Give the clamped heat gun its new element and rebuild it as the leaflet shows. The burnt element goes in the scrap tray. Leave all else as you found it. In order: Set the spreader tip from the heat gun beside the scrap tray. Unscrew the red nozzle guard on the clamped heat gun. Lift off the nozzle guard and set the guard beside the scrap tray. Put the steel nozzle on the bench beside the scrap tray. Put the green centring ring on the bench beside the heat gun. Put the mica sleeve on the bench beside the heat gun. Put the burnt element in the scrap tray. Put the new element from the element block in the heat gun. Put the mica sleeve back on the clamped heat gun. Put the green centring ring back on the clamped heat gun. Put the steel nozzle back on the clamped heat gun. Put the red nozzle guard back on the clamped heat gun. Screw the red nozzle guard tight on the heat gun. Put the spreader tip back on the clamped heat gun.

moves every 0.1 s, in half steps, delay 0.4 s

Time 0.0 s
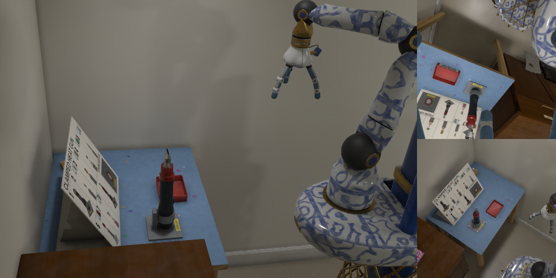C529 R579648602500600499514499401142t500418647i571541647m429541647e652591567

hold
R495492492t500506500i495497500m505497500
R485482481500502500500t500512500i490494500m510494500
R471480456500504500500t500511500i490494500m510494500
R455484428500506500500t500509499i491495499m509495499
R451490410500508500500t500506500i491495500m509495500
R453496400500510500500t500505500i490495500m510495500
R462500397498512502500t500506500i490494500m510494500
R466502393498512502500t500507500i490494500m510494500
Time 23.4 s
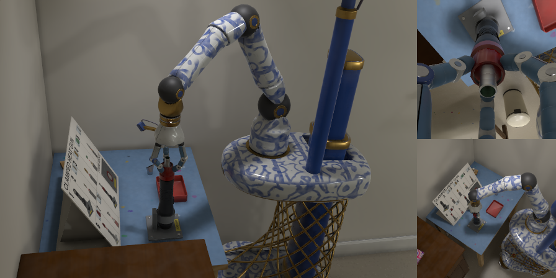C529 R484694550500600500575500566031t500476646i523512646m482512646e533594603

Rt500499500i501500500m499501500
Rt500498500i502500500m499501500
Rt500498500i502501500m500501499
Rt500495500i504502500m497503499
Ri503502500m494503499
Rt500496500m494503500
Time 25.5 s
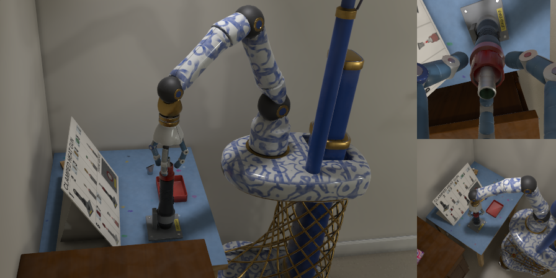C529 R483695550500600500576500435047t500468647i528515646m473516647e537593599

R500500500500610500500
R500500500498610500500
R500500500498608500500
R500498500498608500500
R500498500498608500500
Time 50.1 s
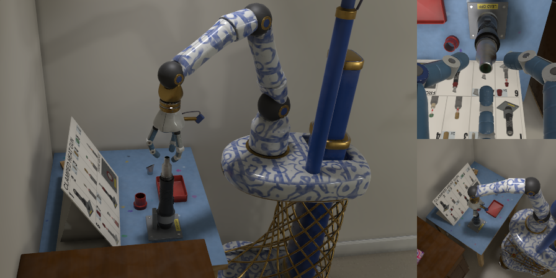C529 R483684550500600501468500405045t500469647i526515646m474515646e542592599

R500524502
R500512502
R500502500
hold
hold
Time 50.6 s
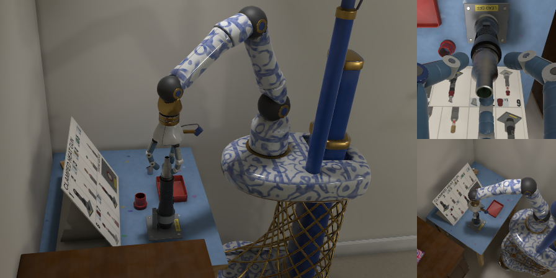C529 R483695550500600500468500405045t500469647i526515646m474515646e538593596

Rt500505500i496498500m504498500
hold
Rt500505500
Rt500505500i496498500m504498500
Rt500505500i496498500m504498500
Rt500505500
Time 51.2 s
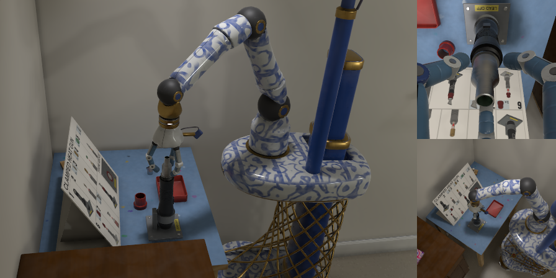C529 R483696550500600500468500405041t500471647i525514646m475514646e538594596

Rt500505500i496498500m504498500
Rt500501500i496498500m499500500
Ri499499500m499500500
Rt500505498i496497498m505497498
Rt500509496i492495496m510494496
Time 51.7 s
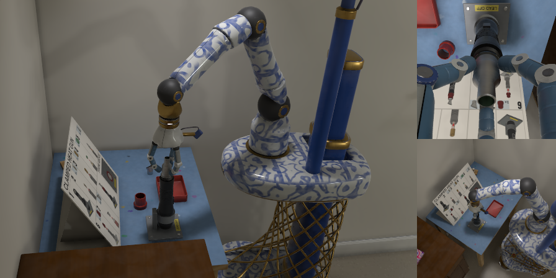C529 R483696550500600500468500405029t500479647i520512646m480512646e538594596

Rt500506497i495497497m507496497
R500490500t500506497i494496497m507496497
R500476500t500507497i492495496m508495496
R500462500i491495496m509495496
R502452500
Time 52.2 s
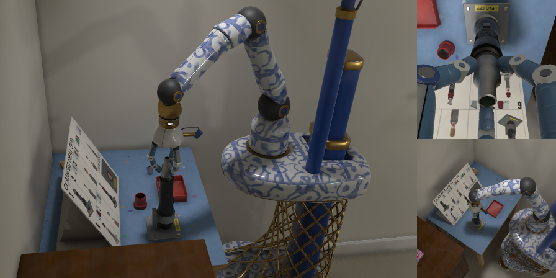C529 R483696550500600500468500405026t500481646i518511646m481511646e538594596

R498452504
R493456512m508494496
R484472529
R472494552
R461518569
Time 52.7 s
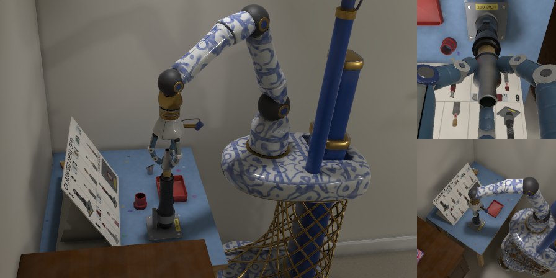C529 R483688550500600500468499405025t500481646i518510646m481511646e540592598

R456538579
R456552581
R456560579t500508497i490494496m510494496e468512502
R456566575t500510497i489493495m512493495
R461568569t500511496i488492494m513493494
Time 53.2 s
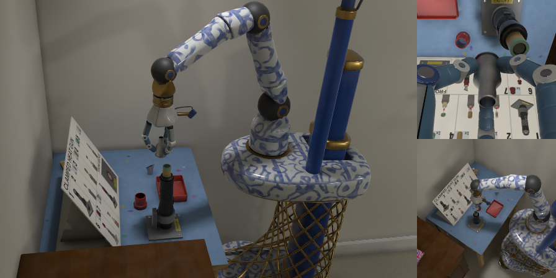C529 R477686562500600499468499405025t500481646i518510646m481511646e541591602

R463574567
R463578563502498500500m513492494
R465582560
R468586556
R472592548
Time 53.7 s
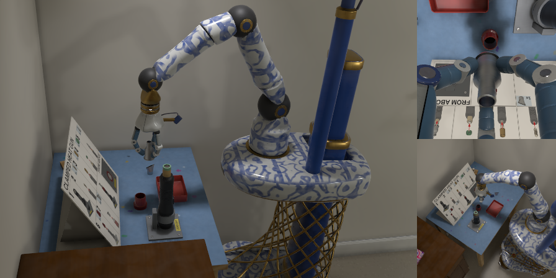C529 R466703582500600499468499405025t500481647i518510646m481511646e531595604

R477596540
R482594533
R486588523
R491576513
R496560506
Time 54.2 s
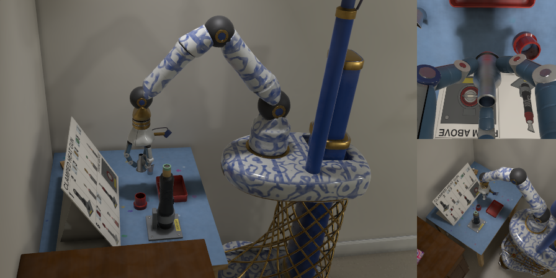C529 R457726597501600500469500405025t500481647i518510646m482511646e516605606

R500542500
R500530498
R500518498t500509496i489494495m510493495
R500508500t500507497i491496496m508494496
Rt500508497
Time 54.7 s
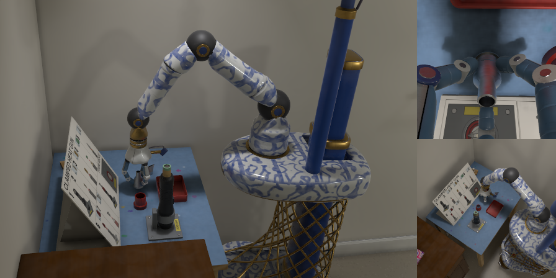C529 R455746602501600500468500405025t500481647i518510646m482511646e503617607

Rt500509496i489494495m510493495
Rt500510495i488493494m511492494
Rt500505498i494496498m506496498
Rt500500501i500500501m500500501
Rt500499500i501501500m499501500
Rt500498500i501501500m499501500
Rt500498499i502501499m498501499
Rt500497500i502501500m498501500
Rt500495500i504503500m496502500
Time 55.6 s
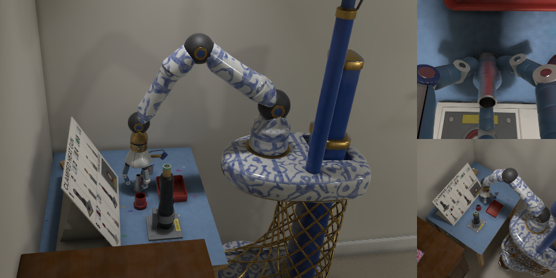C529 R455749601500600500468500405026t500480647i519510646m481511646e501620607

Rt500495500i502502500m497502500
Rm499501500
hold
R500498500
hold
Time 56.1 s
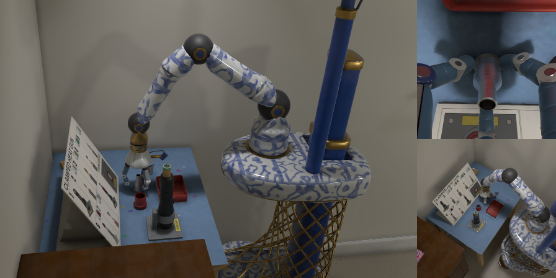C529 R455750601500600500468500405035t500475647i522513646m477513646e501620607

R500488500
R500470500
R502454500
R500442500
R500434500
R502426498
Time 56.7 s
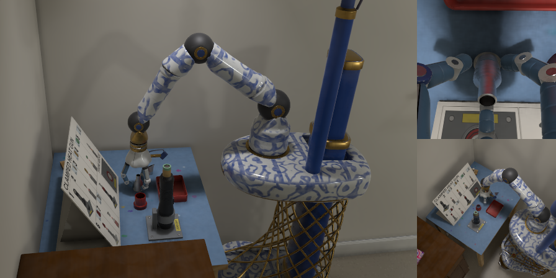C529 R455748601500600500468500405037t500473646i523513646m477513646e501619607

R507416490
R512404479
R518400467
R525404458
R530410448
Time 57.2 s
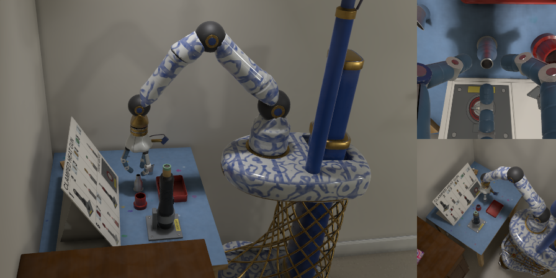C529 R455731601500600500468500405037t500473646i523513646m477513646e509610608

R535416438500502500500
R539424431
R542432427
R544436421
R546444415
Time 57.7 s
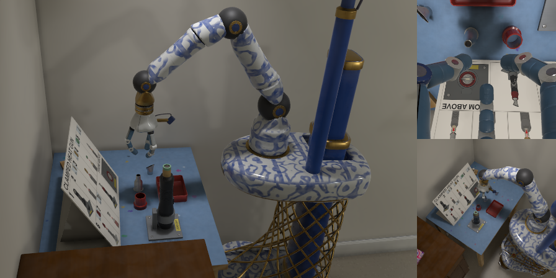C529 R461706590499600500469500405037t500473646i523513646m477513646e525598607

R549454413
R549464411
R546478415
R542496425
R532516446
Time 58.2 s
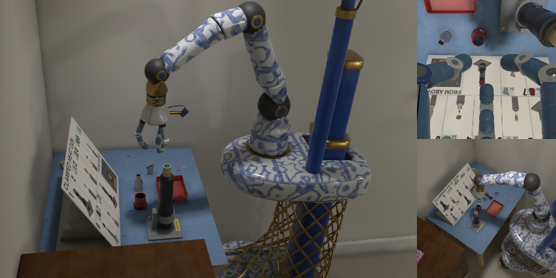C529 R473689570499600500468500405037t500473646i523513646m477513646e538592604

R516532469
R507540486
R502538496498500500500
R500526500
hold
